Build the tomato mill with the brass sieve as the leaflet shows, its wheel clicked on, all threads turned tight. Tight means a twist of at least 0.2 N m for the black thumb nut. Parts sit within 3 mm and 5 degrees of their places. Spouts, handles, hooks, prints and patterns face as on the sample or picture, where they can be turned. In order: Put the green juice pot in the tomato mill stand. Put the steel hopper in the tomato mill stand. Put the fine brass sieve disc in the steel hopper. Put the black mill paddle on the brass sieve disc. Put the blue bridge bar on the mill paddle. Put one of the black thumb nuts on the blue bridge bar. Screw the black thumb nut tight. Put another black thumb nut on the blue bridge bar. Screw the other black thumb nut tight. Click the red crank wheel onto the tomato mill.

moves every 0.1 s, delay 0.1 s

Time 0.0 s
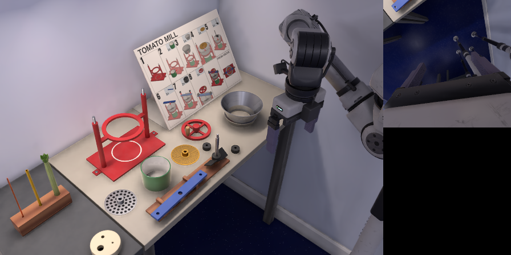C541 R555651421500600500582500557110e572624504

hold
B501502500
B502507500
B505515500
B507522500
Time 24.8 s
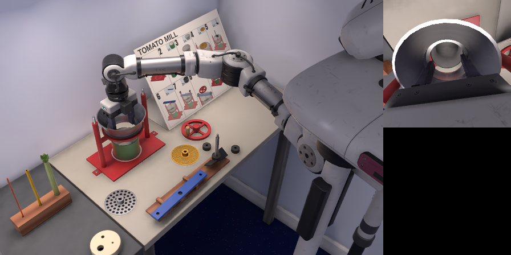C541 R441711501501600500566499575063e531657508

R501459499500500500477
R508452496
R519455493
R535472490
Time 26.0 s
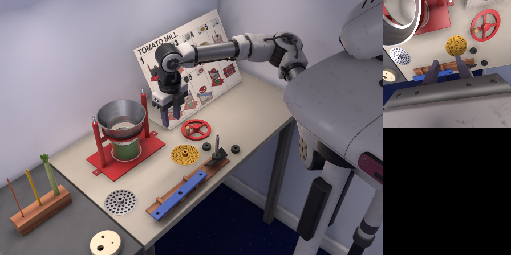C541 R484702495500600501565500576040e568650521

R522549508500499500500
R512548507
R505542505500499500500
R501531502
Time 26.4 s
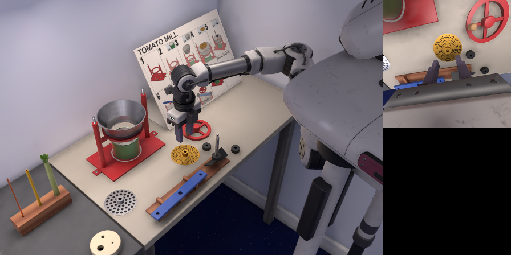C541 R492722498500600500564500577040e579660524

R500521501
R500513501
R500508500
R500504500
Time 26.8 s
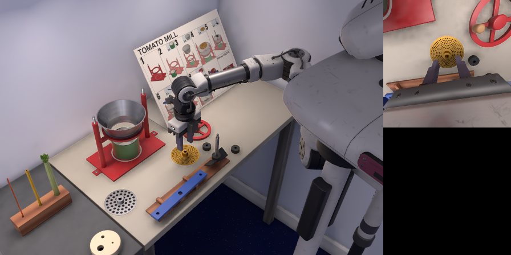C541 R492730498500600500563500578040e579665524

R500503500
hold
hold
hold
R500504500
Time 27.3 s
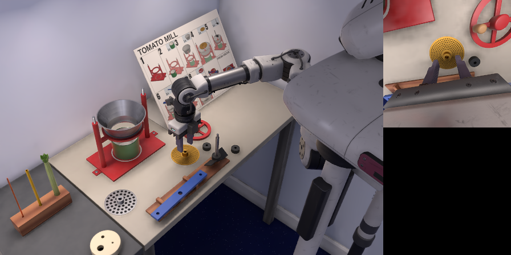C541 R492731498500600500563500578040e579665524

R500508500
R500514500
R500518500500499500500
R500517499
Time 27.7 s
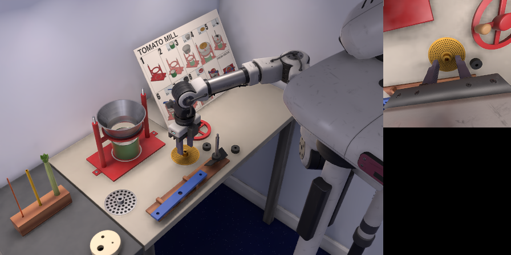C541 R492736498500600500563500578040e579668524

R500512499e500509500
R500505500e501508500
Re501504500
R500500500
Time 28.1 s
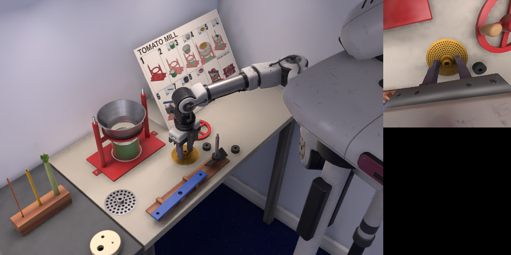C541 R492739498500600500562500578040e579671524

R500500500500500500460
hold
hold
hold
hold
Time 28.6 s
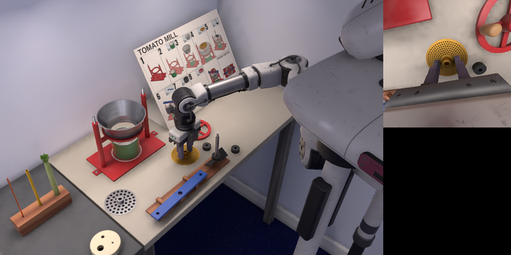C541 R492740498500600500562500578029e579671524

hold
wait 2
R500494500
R500485500
R499471500
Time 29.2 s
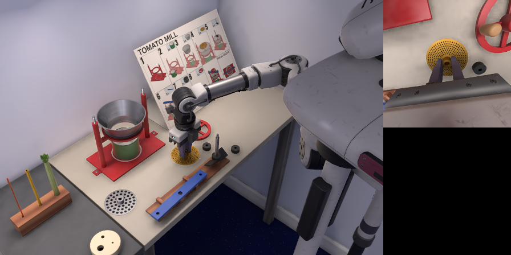C541 R492738498500600500562500578021e579669524

R499459500500501500500
R498450500
R496447500500501500500
R492446500
